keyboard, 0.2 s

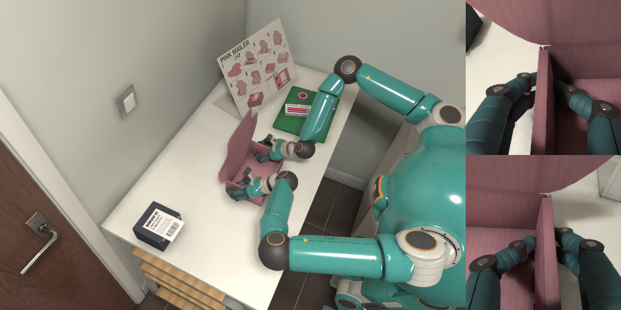R 102 1053 856, -64 61 47, 44 -20 87, 6, tips 0 -16 144, 12 8 147, -12 6 143. L -3 1051 663, -77 60 23, 42 21 88, 5, tips 0 19 144, 12 -4 147, -12 -1 145. Base. Camera 1880, 0 78 62, 100 0 0

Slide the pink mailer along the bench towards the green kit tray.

R> a1 x6 thumb 0 -5 2 index 0 9 5 middle 0 1 2 L> r1 x5 thumb 0 7 2 index 0 -8 4 middle 0 -5 2
